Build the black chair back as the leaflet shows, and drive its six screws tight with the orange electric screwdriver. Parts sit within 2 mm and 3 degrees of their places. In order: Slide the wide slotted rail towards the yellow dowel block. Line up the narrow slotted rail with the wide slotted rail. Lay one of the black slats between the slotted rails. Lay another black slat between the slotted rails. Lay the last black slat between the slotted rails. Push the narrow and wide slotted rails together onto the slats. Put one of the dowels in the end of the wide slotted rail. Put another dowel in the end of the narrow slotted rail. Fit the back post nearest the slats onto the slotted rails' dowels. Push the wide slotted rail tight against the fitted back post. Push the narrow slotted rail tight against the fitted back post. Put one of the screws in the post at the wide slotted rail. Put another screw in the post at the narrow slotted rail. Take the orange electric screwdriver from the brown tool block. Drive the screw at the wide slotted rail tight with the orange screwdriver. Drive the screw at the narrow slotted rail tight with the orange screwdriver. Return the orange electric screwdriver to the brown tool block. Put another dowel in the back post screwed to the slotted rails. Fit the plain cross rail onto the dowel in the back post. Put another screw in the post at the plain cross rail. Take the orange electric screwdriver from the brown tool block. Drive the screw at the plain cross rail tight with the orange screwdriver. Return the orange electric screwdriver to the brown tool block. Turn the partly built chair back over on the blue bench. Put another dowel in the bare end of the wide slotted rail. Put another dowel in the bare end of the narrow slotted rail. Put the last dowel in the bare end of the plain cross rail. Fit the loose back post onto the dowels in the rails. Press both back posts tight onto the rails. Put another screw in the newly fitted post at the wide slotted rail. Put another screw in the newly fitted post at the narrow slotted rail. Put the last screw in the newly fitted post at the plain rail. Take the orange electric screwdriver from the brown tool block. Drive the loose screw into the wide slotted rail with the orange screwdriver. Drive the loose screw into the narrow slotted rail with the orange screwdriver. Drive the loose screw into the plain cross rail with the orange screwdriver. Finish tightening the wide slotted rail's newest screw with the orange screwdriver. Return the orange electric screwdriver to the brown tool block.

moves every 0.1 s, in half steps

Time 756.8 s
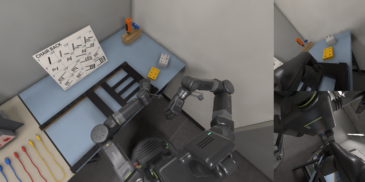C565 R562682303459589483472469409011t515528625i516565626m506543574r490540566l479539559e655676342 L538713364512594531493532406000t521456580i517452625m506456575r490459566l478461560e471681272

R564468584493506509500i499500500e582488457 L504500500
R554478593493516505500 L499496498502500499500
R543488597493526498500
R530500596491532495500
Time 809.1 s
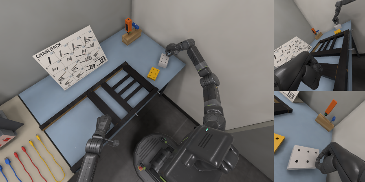C565 R585716442500600500429500570000t515536624i517552625m507543569r491540561l480539555e640684360 L474713299512594532494533406000t521456580i518452624m506456575r490459566l478461560e458669183

R501494497 L501504497
R501482497m500500497r499501497l500501498 L501516497
R501470497 L501518497
R501462497 L501510497
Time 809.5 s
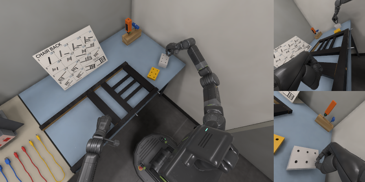C565 R585713442500600500429500570000t515536624i517553626m507543565r490541558l479540552e640683361 L474716299512594532494533406000t521456580i518452624m506456575r490459566l478461560e458670183

R501464497m500501498r500501499l500501499
R499464498
R499466498
R499466498t502508498m500501499r500501499l500501499
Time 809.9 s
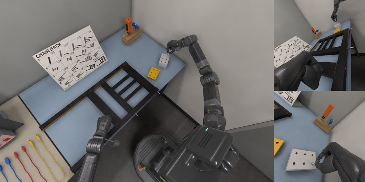C565 R585706442500600500429500570000t515536624i517553626m507544563r490542557l478541551e638681361 L474716299512594532494533406000t521456580i518452624m506456575r490459566l478461560e458670183

R496454495501500502500
R487432490502502506500
R470428480503508512500
R446444468503514523500
